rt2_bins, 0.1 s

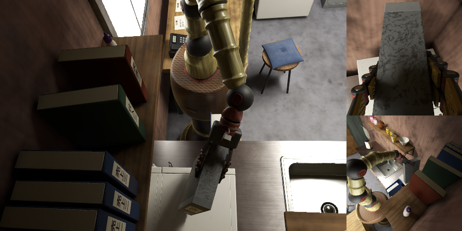R 605 284 640, 75 -8 -65, 11 -96 24, 63. Camera 834 409 1586, -36 -31 -88, -42 90 -14

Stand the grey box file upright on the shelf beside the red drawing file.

0 126 127 139 128 129 123 153
